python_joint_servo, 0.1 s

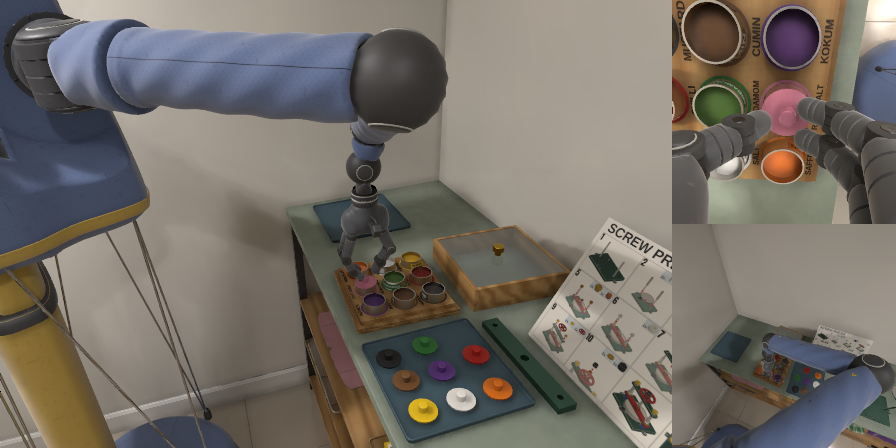R joints 94 67 -119 122 -67 -12 -12, 548 -424 94, 0 0 -100, -90 44 0, 20, tips 0 -22 176, 15 20 178, -15 20 178. Torso joints 872. Camera -99 -1161 749, 53 70 -47, 77 -63 -6
arm.servo_j([1.635, 1.174, -2.081, 2.134, -1.169, -0.217, -0.208])
arm.gripper.move(0.020)
arm.move_thumb(0.000, -0.022, 0.176)
arm.move_index(0.015, 0.020, 0.178)
arm.move_middle(-0.015, 0.020, 0.178)
torso.move(0.872)

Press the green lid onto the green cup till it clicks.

arm.servo_j([1.665, 1.247, -2.066, 2.132, -1.207, -0.187, -0.275])
